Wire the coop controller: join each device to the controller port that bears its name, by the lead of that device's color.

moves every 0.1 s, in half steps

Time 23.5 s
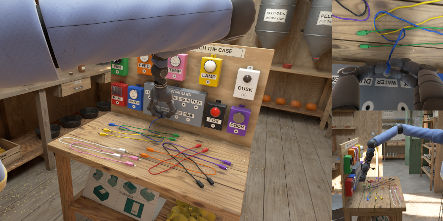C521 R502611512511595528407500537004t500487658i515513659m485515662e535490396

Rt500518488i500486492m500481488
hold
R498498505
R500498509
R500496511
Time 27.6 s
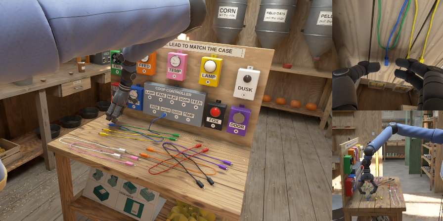C521 R439622517473596506479500402034t500471658i515527660m485528660e511490426

R496526500502492499500
hold
hold
hold
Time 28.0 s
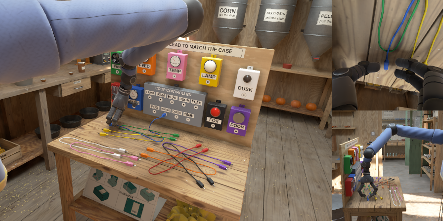C521 R438627518473596505485500401034t500471658i515527660m485528660e510492428

hold
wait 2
R499498498
hold
hold
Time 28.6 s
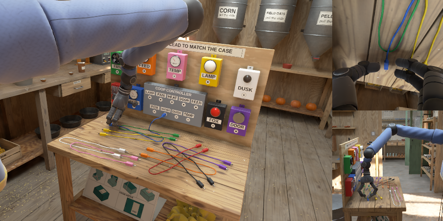C521 R439627518473596505484500401034t500471658i515527660m485528660e510492428

hold
R492506501t500505500i500495500m500495500
R486516504499500498500
R489522505i500495500m500495500e484516518
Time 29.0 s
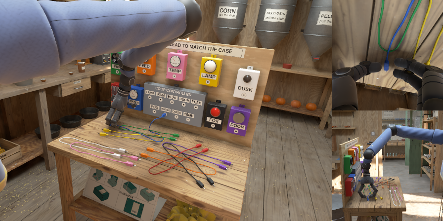C521 R437629518473596504484500401027t500475658i515524660m485524660e509493429

R495522502t500503500i500495500m500495500e491514510
R496514500i500495500m500495500
R497506497t500503500i500495500m500495500
R497504499500500500500t500503500i500496501m500495500
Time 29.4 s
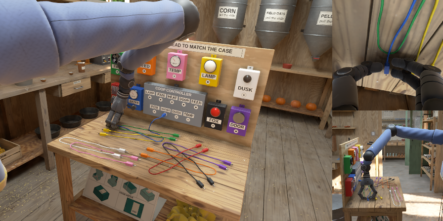C521 R437632518473596504484500401018t500478659i515518659m485518660e508494430

Rt500504500i500496501m500495500
R498502501t500504500m500495500
Rt500504500i500497502m500495500
Rt500504500i500497502m500495500
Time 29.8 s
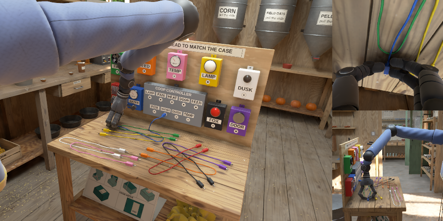C521 R437632518473596504484500401010t500482659i515514658m485513660e507495431

Rt500499500i500497502m500499500
Ri500497501
Ri500496501
hold
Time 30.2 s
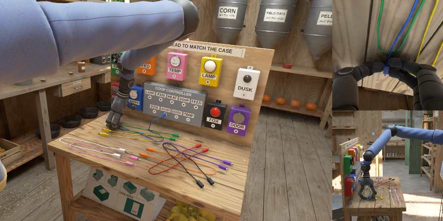C521 R437632518473596504484500401008t500481659i515511659m485513661e507495431

Ri500497501
Ri500496501
Ri500500501
Rt500509496i500497499m500494497
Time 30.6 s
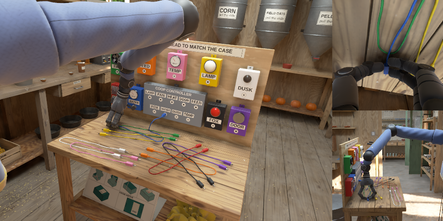C521 R437632518473596504484500401008t500480659i515509659m485513661e507495431

Rt500516491i500491495m500488493
R497498499500500500500t500521487i500486492m500484490
Rt500519488
Rt500519488m500483491
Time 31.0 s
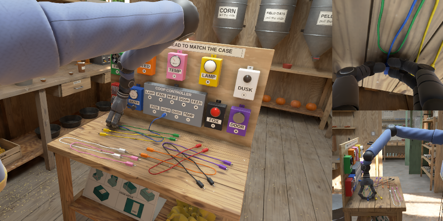C521 R437632518473596504484500401004t500484658i515509659m485512660e507495431

hold
Rt500519488
Rt500515490i500490494m500487492
R497502499t500505496i500501498m500498496
Rt500496500i500510501m500507499
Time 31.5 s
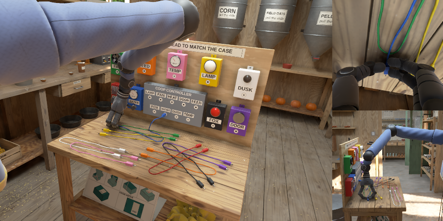C521 R437632518473596504484500401005t500484658i515509659m485512660e508495431

Rt500494501i500512502m500509500
Rt500493501i500512502m500509501
Ri500511503m500505501
Rt500499500i500509503m500501501
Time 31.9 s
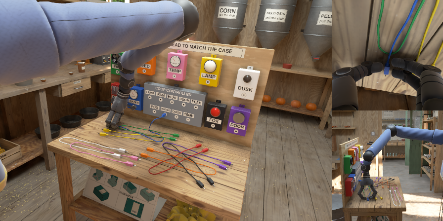C521 R437632518473596504484500401020t500477659i515519658m485521660e507495431

Ri500508503
Ri500507503m500499500
Ri500506504
R497500497
hold
Ri500504504
Ri500504504
hold
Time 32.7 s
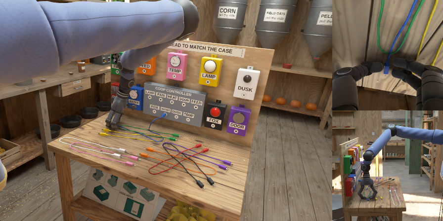C521 R437632518473596504484500401021t500478659i515522660m485521660e507494431

Ri500504504
hold
R490504502501500502500i500503504
R483506506
R485508505503500501500
hold
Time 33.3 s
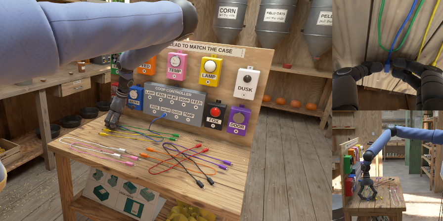C521 R436632519473596504484500401021t500478659i515521659m485521660e507495431

R494506501
Ri500504505
Rt500502500i500501504m500497500
R494508501502500504500t500505500i500496502m500495500
R492510501i500496501m500495500
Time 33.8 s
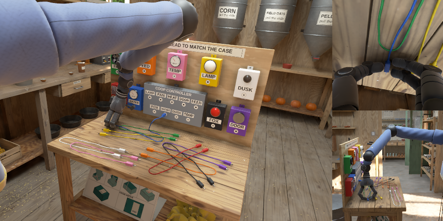C521 R435632519472596504484500401015t500481659i515519658m485518660e507495431

Rt500504500i500496501m500495500
Rt500503500i500497502m500495500
Rt500503500m500495500
Rt500498500m500500499
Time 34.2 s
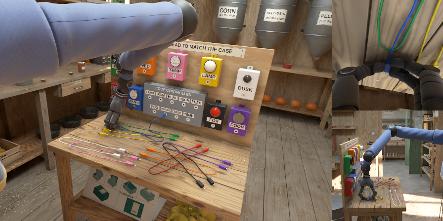C521 R435632519472596504484500401009t500484659i515516658m485514661e507496431

Ri500501503m500501500
Rt500505496i500498500m500495497
Rt500514493i500493498m500488495
Rt500519489i500487495m500484491
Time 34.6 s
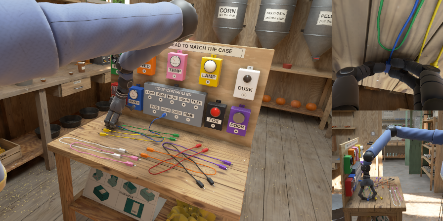C521 R435633519472596504484500401008t500484658i515516657m485513660e507496431

hold
Rt500518489m500484491
hold
hold
hold
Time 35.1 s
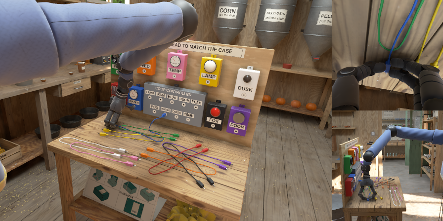C521 R435633519472596505484500401007t500485658i515515657m485513660e507496431

R496490500501502502500
R495472498501508502500
R498450496500518500500t500516489m500484491
R503440492500530500500t500513491i500491495m500487493
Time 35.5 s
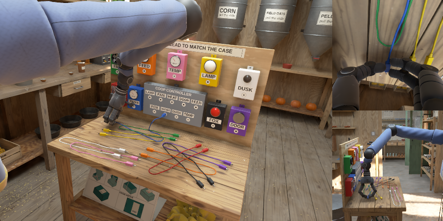C521 R435627519472596506477500403006t500485659i515514658m485513660e509494429

R509442490500544500500e531484466
R512452488500556500500t500515490i500490494m500485492e533494466
R515462489501560502500t500517489i500488494m500484491e533502466
R515474489499562503500t500517488i500488493m500483491e530506469
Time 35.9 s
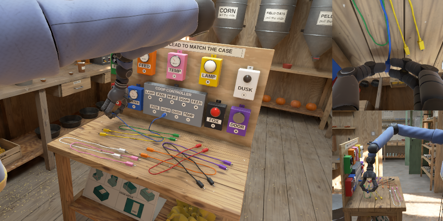C521 R438616517477596519436500423006t500485659i515514658m485513660e517491420

R515480489498564501500
R515482489498564501500
R514484487500562500500
R515484489500564500500e503500497
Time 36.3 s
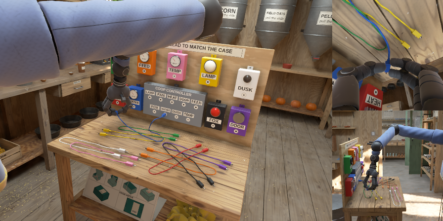C521 R443612515488595528407500462006t500485659i515514658m485513660e521492416

R517486494498564501500e495494504
R519486503497564499500
R524490514499564498500
R527494527500562500500
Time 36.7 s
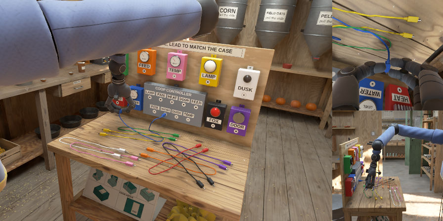C521 R449610516502596529401499511006t500485659i515514658m485513660e519491418

R529502540500550500500e473508532
R526506550499538498500
R520504546499524498500
R512504532499512498500
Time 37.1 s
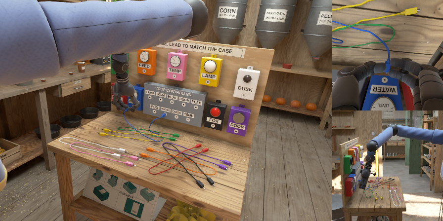C521 R455612526510596527407499536006t500485659i515514658m485513660e513493425

R505502515502506499500t500516489m500484491
R500498504502502499500t500514491i500490494m500486493
Rt500512492i500492495m500488494
hold
hold
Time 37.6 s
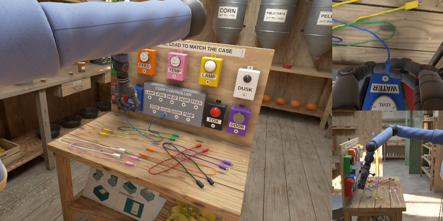C521 R455612528510596527407499537006t500485659i515514658m485513660e512494426

R503496507499496498500
R511494515499494498500
R509494516
R504496514
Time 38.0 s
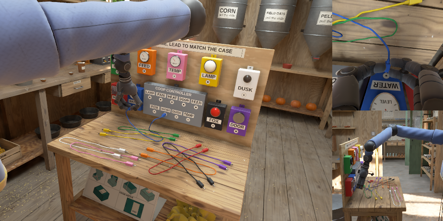C521 R457611530510596527406500535006t500485659i515514658m485513660e512493427

R501498513
R502498510
R501498508
R501496506t500513492i500491494m500487493
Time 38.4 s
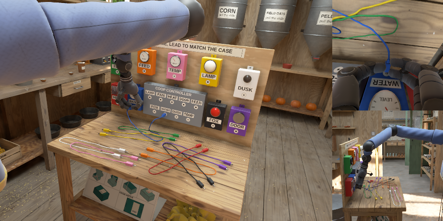C521 R458611533510596527406500535006t500485659i515514658m485513660e511494427

Rt500515490i500489493m500486492
R499498503t500516489i500488492m500484491
Rt500517489
Ri500487492
hold
R501498506
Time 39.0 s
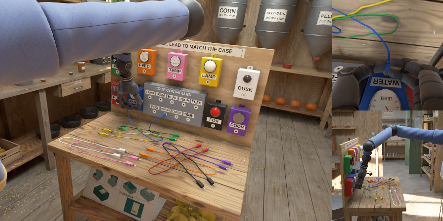C521 R458611533510596527406500535006t500485659i515514658m485513660e511494427

R502498510
R502500510
R502498510
R502498510
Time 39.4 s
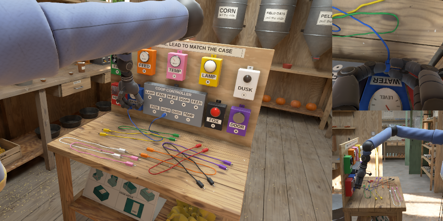C521 R459611534510596527406500535006t500485659i515514658m485513660e510494428

hold
R497500499
hold
hold
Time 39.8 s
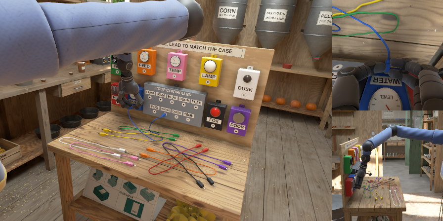C521 R459611534510596528406500535006t500485659i515514658m485513660e510494428

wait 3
Rt500510494i500493496m500491496
Rt500501500i500499500m500499500
Rt500499500i500501500m500501500
Rt500497500i500503500m500503500
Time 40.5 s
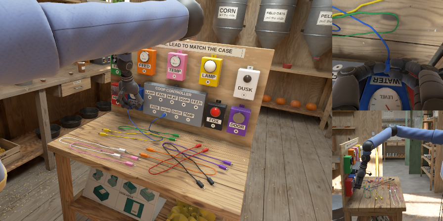C521 R459611534510596528406500535008t500484659i515515659m485513660e511494428

Rt500496500i500504500m500504500
Rt500496500i500504500m500505501
R497498499m500505501
Ri500500499
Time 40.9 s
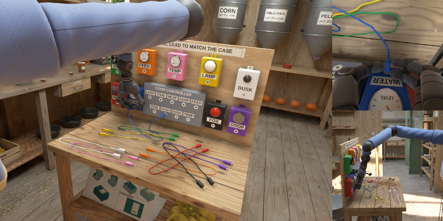C521 R459611534510596527406500535016t500480659i515519659m485517660e511494428

Ri500498500m500503501
Ri500498500m500502500
Rm500502500
hold
R497498497m500501500
R495498494
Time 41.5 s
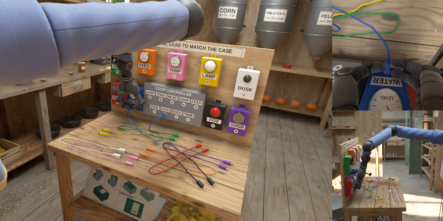C521 R459611534510596527406500535017t500479659i515517658m485520660e511494428

R493498490t500499500
R492500488i500501501
R493500490i500502501m500499500
Ri500502501
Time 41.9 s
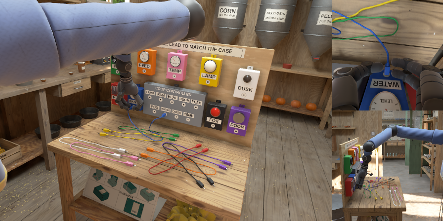C521 R458612532510596528406500535018t500478659i515518659m485520660e511495427

hold
Rt500501500i500501501
hold
Rt500506500i500496501m500495500
Ri500495500
Ri500495500m500495500
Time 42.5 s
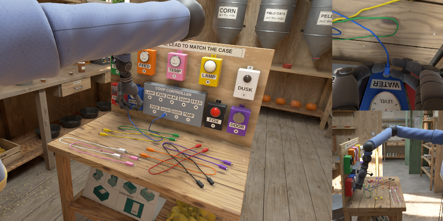C521 R458612532510596527406500535011t500483659i515516660m485516660e511495427

Rt500504500i500495500m500495500
Rt500498500i500495500m500500499
Ri500495500m500500499
Ri500494500
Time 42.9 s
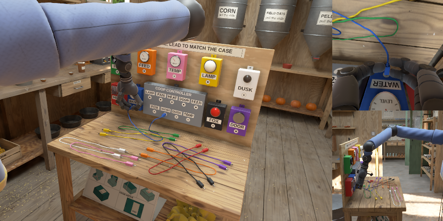C521 R458612532510596527406500535008t500483659i515512660m485515660e511495427

Rt500501499i500499499
Rt500508496i500496497m500495498
Rt500513493i500492494m500491495
Rt500514492i500489494m500489495
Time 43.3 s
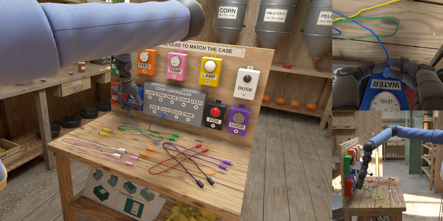C521 R458612532510596527406500535006t500484658i515510660m485514659e511495427

hold
Rt500513492
Rt500514492m500489495
Ri500489494
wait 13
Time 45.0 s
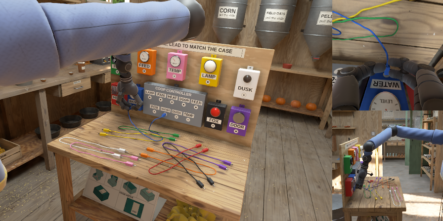C521 R458612532510596527406500535005t500484659i515510660m485513659e511495427

hold
R498496501
R500496504
R502496510t500515491i500488493m500488494
R504496514t500517489i500486492m500487493
R505498515t500518488i500485491m500485492
